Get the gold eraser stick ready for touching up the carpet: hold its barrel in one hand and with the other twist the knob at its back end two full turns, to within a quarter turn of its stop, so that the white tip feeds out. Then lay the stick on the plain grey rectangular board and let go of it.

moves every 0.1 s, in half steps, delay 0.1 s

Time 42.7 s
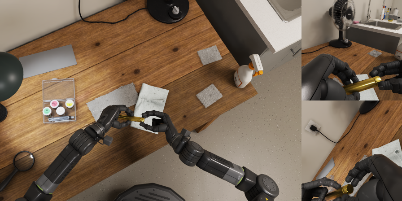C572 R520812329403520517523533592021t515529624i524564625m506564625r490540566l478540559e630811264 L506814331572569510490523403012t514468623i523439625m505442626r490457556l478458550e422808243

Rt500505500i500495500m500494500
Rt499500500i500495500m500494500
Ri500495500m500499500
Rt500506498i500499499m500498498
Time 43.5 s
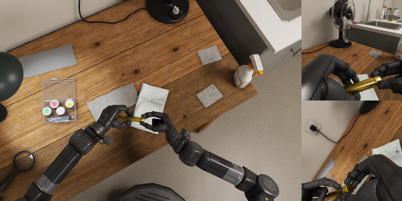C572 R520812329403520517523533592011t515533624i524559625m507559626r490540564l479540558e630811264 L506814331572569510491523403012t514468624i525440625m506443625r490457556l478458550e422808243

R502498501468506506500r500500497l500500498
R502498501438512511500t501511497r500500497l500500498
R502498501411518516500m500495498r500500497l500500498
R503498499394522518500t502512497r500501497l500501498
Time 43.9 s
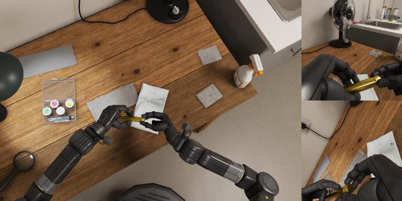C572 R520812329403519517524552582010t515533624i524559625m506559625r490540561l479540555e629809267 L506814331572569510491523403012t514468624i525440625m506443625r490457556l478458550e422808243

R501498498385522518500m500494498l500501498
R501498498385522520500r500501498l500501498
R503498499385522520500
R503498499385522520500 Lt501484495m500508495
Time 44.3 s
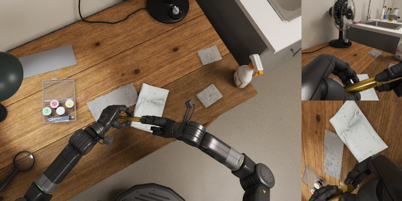C572 R520812329403519517523595520010t515534624i524559625m506559625r490541558l478541552e623803274 L506814331572569510491523403012t514468624i525440625m506443625r490457556l478458550e422808243

R502498501386522521500i499494498r500501499l500501499
R500498500385522520500
R501500498385522520500
R500498496386522521500r499502499e467492512
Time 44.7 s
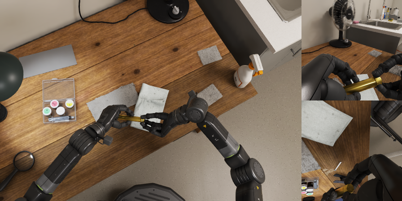C572 R520812329403520517506581442010t515533624i524559625m506559626r490542556l478542551e613801278 L506814331572569510490523403012t515468624i525439625m506443625r490457556l478458550e422808243

R502500496387522519500e487484512
R503498499387522519500e495486509
R502498501389524520500e496500500
R502498501389524520500
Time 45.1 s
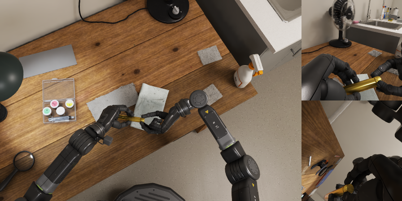C572 R520812328403520516487515402010t515533625i524559625m506559626r490543556l478542551e609799281 L506814331572569510490523403012t514468624i525440625m507443625r490457556l478458550e422808243

R501500498389524520500
R501500498386524521500
R501498498386524521500
R502498496393522520500 Lt502484495m499509496
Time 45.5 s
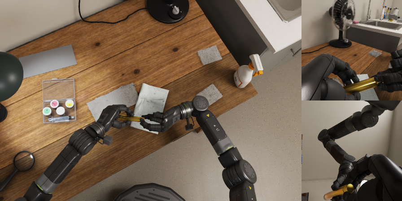C572 R520812329403520517475439425010t515533625i524559625m506559626r490543556l478542551e608807275 L506814331572569510490523403012t514468624i525440625m507443625r490457556l478458550e422808243

R502500496409518517500
R504498497436514512500
R501498498465508507500
hold
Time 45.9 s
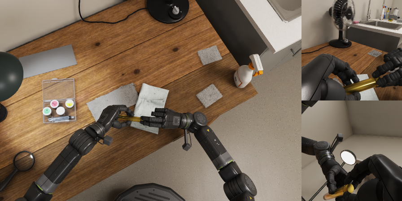C572 R520812329403520516477405479010t515533625i524559625m506559626r490543556l478542551e612818265 L506814331572569510490523403012t515468624i525439625m506443625r490457556l478458550e422808243

hold
hold
R503498499478504504500
R503498499453510508500
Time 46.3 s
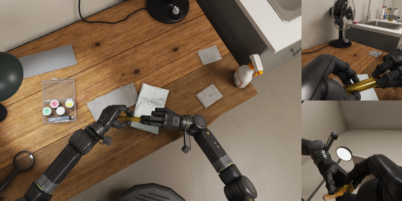C572 R520812329403519517478404484010t515533625i524559625m506559626r490543556l478542551e613819263 L506814331572569510490523403012t515468624i525439625m506443625r490457556l478458550e422808243

R501500498441512511500
R501498498441512511500
R501498498446510509500
R501498498455510509500
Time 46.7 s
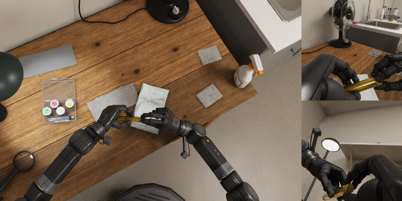C572 R520812329403520516484404521010t515533625i524559625m506558626r490543556l478542551e616824257 L506814331572569510490523403012t515468624i525439625m506443625r490457556l478458550e422808243

R503500499472506506500
Rt505512497
hold
hold
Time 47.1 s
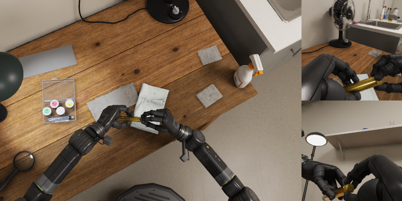C572 R520812328403519516489410542010t513534624i524558625m506559626r490543556l478542551e618826253 L506814331572569510490523403011t515468624i525439625m506443625r490457556l478458550e422808243

hold
Rt504509497i499496499m500495497
Rt501503499i500499499m500498499 Lm500507496
Rt500499500i500501500m500501500
Rt500499500i500501500m500501500
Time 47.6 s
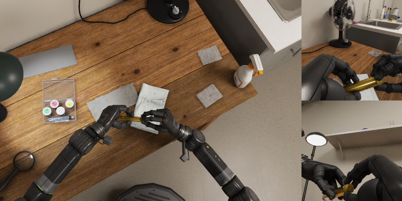C572 R520812329403519516489410541011t514533624i524559625m506559626r490543556l478542551e618826253 L506814331572569510490523403012t515468624i525439625m506443625r490457556l478458550e422808243

Rt500498500i500502500m500502500
Rt501498500i500502500m500502500
Rt501495500i500506500m500506500r500499501l500499501
Rt501491500i499511500m500510500r500499502l500500503
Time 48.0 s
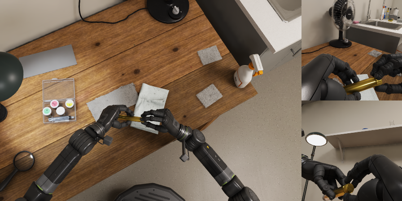C572 R520812329403519516489410542016t513531624i525562625m506562626r490543556l478542551e618826253 L506814331572569510490524403012t515468624i525439625m506443625r490457556l478458550e422808243

Rt501492500i499508500r500498506l500499504
Rr500499504l501497504
Rr501497504l501498505
Rr500498504
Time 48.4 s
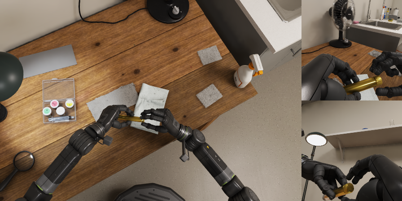C572 R520812329403519516489410542034t515523624i524571625m506571626r490541561l478540555e618826253 L506814331572569510490524403012t515468624i525439625m506443625r490457556l478458550e422808243

R505496498r500499503 L499498502
R522492496504500500500l501500502 L480502508500498500500
R545488491510498498500r500501501 L461506516502496501500
R556484490520496496500r500501501 L442512531501492503500
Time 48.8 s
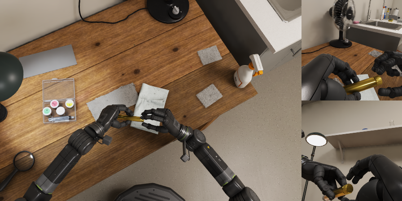C572 R522811328403519516489409541034t515522624i524571625m506572626r490539564l479539559e619825253 L504815332572569510491523403012t515468624i525439625m506443625r490457556l478458550e422807243

R559482489530494495500r500501501 L431514544498486504500
R551482492535492493500 L424514558497482505500
R544482493537492494500 L420516565497480505500
R538482495538492495500 L419516571499480506500
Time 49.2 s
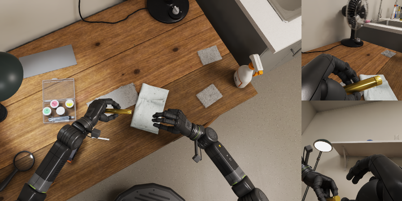C572 R533808326403520517484404523034t515522624i524571625m506572626r490540566l479539560e627822253 L491818340569571515499523403012t515468624i525439625m506443625r490457556l478458550e419804242

R534484495539492493500 L420516574499478506500
R528488494537492494500 L425514574499476506500
R525488495534492495500 L424516576498476508500
R520490496529494497500 L425514574498476508500
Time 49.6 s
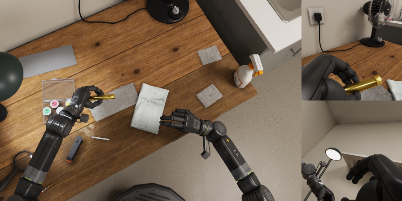C572 R539805325403520517479402496034t515522624i524571625m506572626r490540566l479539560e630819256 L474821355564573524512522403012t515468624i525439625m506443625r490457556l478458550e419802247

R517490497524494497500 L424514576498476508500
R513492497520496496500 L428516576499474506500
R511492496515496496500 L428516576499474506500
L428516576498474508500
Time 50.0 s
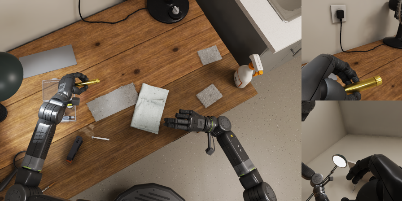C572 R543804325403519517477405478034t515522624i524571625m506572626r490540566l479539560e630816258 L458825371555577533527521406012t515468624i525439625m506443625r490457556l478458550e420802256

L427518578498476508500
L430522577498476508500
L431524575499476506500
R501498498502500501500 L431530575499474506500
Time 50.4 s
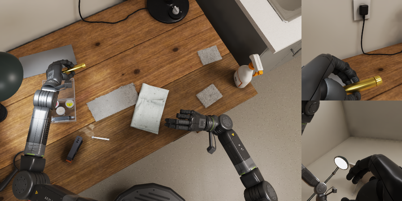C572 R543803325403520516477406475034t515522624i524571625m506572626r490540566l479539560e631816259 L443830387546579540541521411012t515468624i525439625m506443625r490457556l478458550e425803268

L434534570499476506500
L442538562498478508500
L450540555499482506500
L462542544500486504500
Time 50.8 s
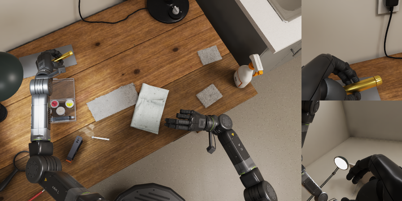C572 R543803325403519516477406474034t515522624i524571625m506572626r490540566l479539560e630816259 L429837402536582545554522419012t515468624i525439625m506443625r490457556l478458550e434804282

L473544531500490504500
R502498496 L485540517498492504500
L494532508t502484495i498507497m499507497
L499518502
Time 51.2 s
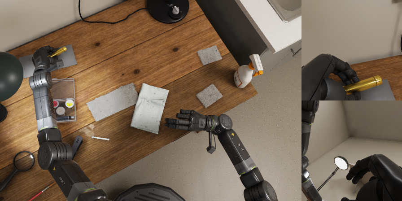C572 R543803325403519516477406474034t515522624i524571625m506572626r490540566l479539560e630816259 L422846409530583547559522423012t515468624i525439625m506443625r490457556l478458550e443802292

hold
hold
hold
hold
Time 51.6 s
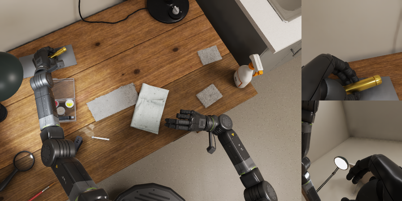C572 R543803325403519516477406474034t515522624i524571625m506572626r490540566l479539560e630816259 L421849410530583547560522423011t515467624i524439625m506443625r490457556l478458550e444801294

hold
L504494496
R502496496 L503492495
hold
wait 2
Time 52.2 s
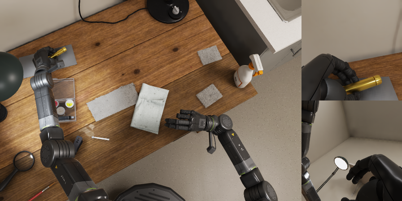C572 R543803325403519516477406474034t515522624i524571625m506572626r490540566l479539560e631816259 L422848409530583547560522423011t515467624i524439625m506443625r490457556l478458550e444802293

hold
L504500497
L504504497
L502506496
L501506498
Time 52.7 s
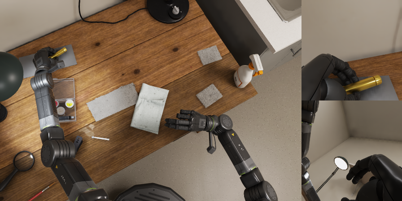C572 R543803325403519516477406474034t515522624i524571625m506572626r490540566l479539560e631816259 L422849409530583547560522423011t515467624i524439625m506443625r490457556l478458550e444802294

L501504498
L502496496
hold
Lt500485495i499509498m500506497
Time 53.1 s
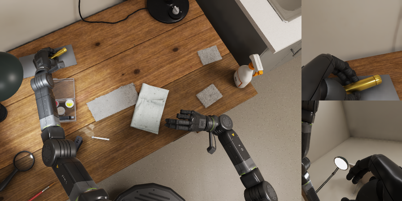C572 R543803325403519516477406474034t515522624i524571625m506572626r490540566l479539560e631816259 L422850409530583547560522423011t516467624i524438625m506443625r490457556l478458550e445802294

hold
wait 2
Lt500486495i498508497
Lt500493498i499504499m500503499
Lt501500500i500499500m500499500
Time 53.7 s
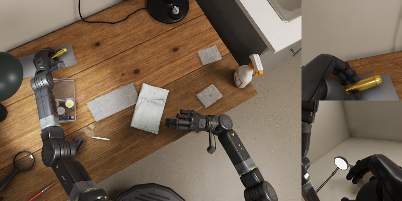C572 R543803325403519516477406474034t515522624i524571625m506572626r490540566l479539560e631816259 L422850409530583547560522423011t515467624i525439625m506443625r490457556l478458550e445802294

Lt500501500
Lt500501500i500498500m500498500
Lt500502500i500498500m500498500
Lt500504500i500497500m500497500
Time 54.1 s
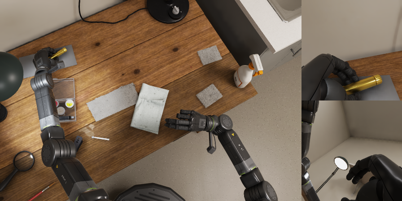C572 R543803325403519516477406474034t515522624i524571625m506572626r490540566l479539560e631816259 L422850409530583547560522423015t516469624i525437625m506441626r490457556l478458550e445802294

Lt499511500i500492500m500489499r500501502l500501501
Lt499515501i499492500m500488500r500502506l501502505
Lt499515501m500491500r500502504l500502504
Lt498513500r500503504l501501505
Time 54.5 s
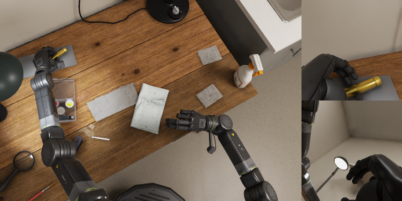C572 R543803325403519516477406474034t515522624i524571625m506572626r490540566l479539560e631816259 L422850409530583547560522423030t516476624i525429625m506431625r490458558l478459552e445802294

Lt498510500r500502504l500501504
Lt497508500l501501504
L502490496l500500502
L503472495r500499502l500500501
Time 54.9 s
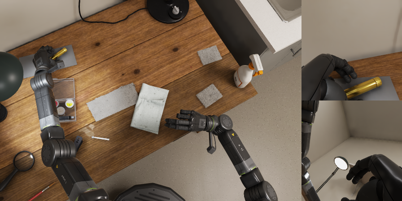C572 R543803325403519516477406474034t515522624i524571625m506572626r490540566l479539560e631816259 L421849409530583547560522423041t517483624i524427625m506427626r490461564l478461558e445802294

L505450489t497504501
L509430482t500495501
L512420472t501492500
L514422462t501492500
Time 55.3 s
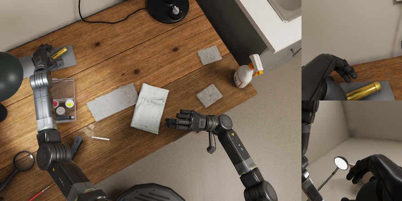C572 R543803325403519516477406474034t515522624i524571625m506572626r490540566l479539560e631816259 L422842408529583547560522423045t514488625i524427625m506427626r490460566l478461559e440802290

L516430459
L517442457
L516456463
L514466469
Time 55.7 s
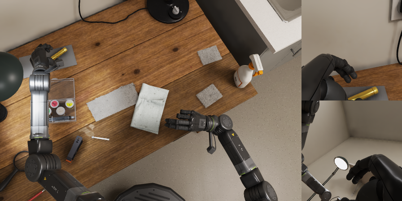C572 R543803325403519516477406474034t515522624i524571625m506572626r490540566l479539560e631816259 L425828400529583547560522423038t515480625i524427625m506427626r490460566l478461559e432802280

L511478479
hold
hold
hold
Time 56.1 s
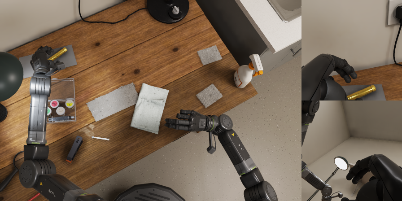C572 R543803325403519516477406474034t515522624i524571625m506572626r490540566l479539560e631816259 L427824396529583547560522423037t515480625i524427625m506427626r490460566l478461559e429801276

hold
hold
hold
hold
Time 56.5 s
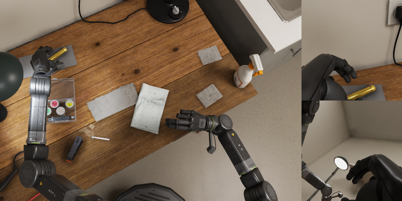C572 R543803325403519516477406474034t515522624i524571625m506572626r490540566l479539560e631816259 L427824396530583547560522423037t515480625i524427625m506427626r490460566l478461559e429801276

hold
hold
hold
hold
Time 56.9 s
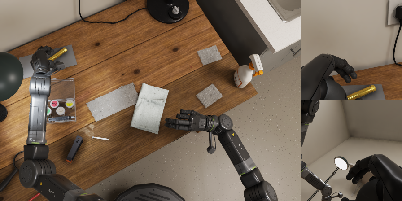C572 R543803325403519516477406474034t515522624i524571625m506572626r490540566l479539560e631816259 L427824396530583547560522423037t515480625i524427625m506427626r490460566l478461559e429801276

done
